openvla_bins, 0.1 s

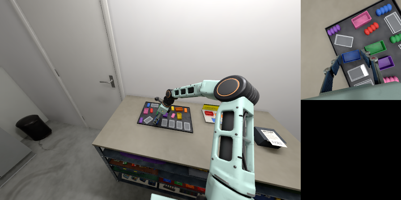R 54 153 837, -32 68 66, 37 -55 75, 76. Base. Camera 665, 0 -80 -60

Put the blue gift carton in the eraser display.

128 128 128 128 128 128 123 128 128 128
